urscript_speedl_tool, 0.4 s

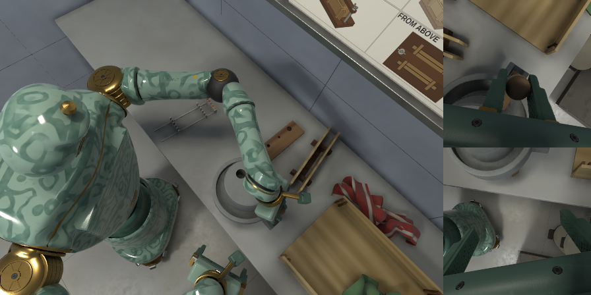R 15 745 -3, 19 91 37, 88 1 -47, 110. L 183 767 130, 38 91 -17, -47 3 -88, 26. Base. Camera 982, 2 92 40, 100 -2 0

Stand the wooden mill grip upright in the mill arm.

speedl(in_tool([0.000, 0.000, 0.000, 0.00, 0.00, 0.00]), a=5) # right
rq_move(0) # right
speedl(in_tool([0.000, -0.001, -0.001, 0.00, 0.00, 0.00]), a=5) # left
rq_move(132) # left
set_base([0.000, 0.000, 0.000])
